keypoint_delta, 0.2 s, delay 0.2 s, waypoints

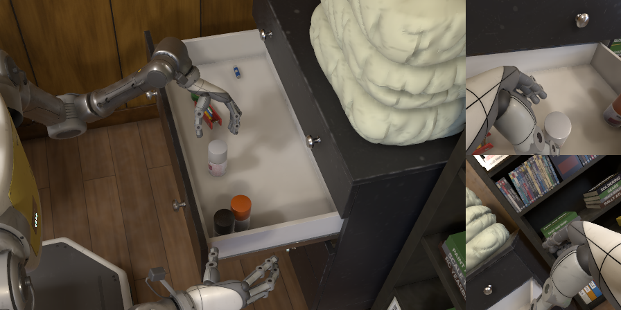R 54 1041 563, 35 29 89, 94 -13 -32, 104, tips 9 -10 133, 25 112 135, 7 113 135, -11 113 131. L -1 1198 1020, 7 83 -55, -95 -12 -30, 76, tips 11 -5 134, 25 -97 136, 7 -97 135, -11 -97 132. Camera 1335, 3 79 62, 100 -3 0

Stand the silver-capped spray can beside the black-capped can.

R500500500 L500530485509502503491498496t501495500i500505500m500507500r500506500
